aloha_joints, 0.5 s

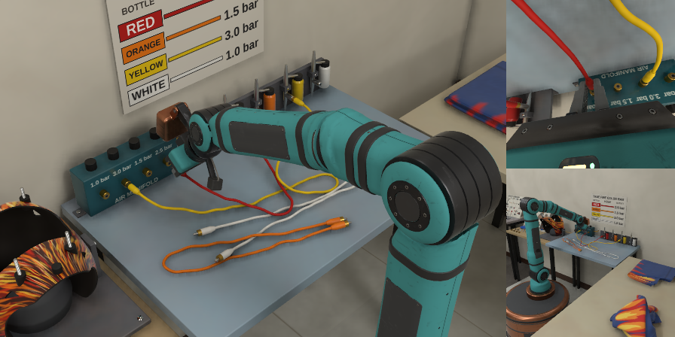R joints 4 -6 121 6 28 -10, 695 -28 61, 60 1 -80, -3 100 0, 13. Camera -301 602 992, 60 -50 -62, -65 -76 -1
[0.061, -0.101, 2.115, 0.107, 0.491, -0.168, 0.12]

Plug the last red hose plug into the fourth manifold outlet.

[0.065, -0.064, 2.073, 0.114, 0.529, -0.171, 0.00]
